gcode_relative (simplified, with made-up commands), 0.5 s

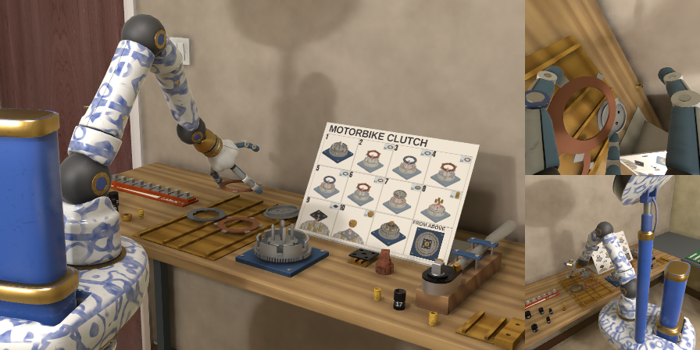R 636 -183 112, 71 -33 -62, -8 -92 39, 142, tips 0 -80 146, 66 38 148, -70 43 147. Base. Camera -1280 -765 693, 92 26 -28, 26 -96 0

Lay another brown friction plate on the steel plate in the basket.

G91 G1 X-94.3 Y-65.0 Z23.4 A-0.4 B0.4 C0.9 S128.4
